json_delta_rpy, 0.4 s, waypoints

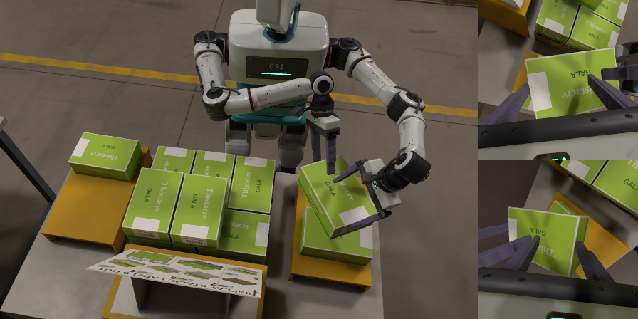R 443 162 1102, 49 16 -86, -80 -32 -51, 81. L 570 223 1102, -12 -34 -93, -90 -36 25, 128. Base. Camera 1107 -72 2068, -57 -3 -82, -6 100 1

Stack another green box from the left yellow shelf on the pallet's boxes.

{"right": {"position": {"x": 12.5, "y": -1.4, "z": 5.6}, "rotation": {"roll": 1.6, "pitch": -3.0, "yaw": -1.4}, "grip": 0.60}, "left": {"position": {"x": -9.4, "y": -9.4, "z": 2.4}, "rotation": {"roll": -1.0, "pitch": 2.3, "yaw": -0.9}, "grip": 0.99}, "base": {"forward": 0.1, "left": 0.0, "turn_left": -10.7}}
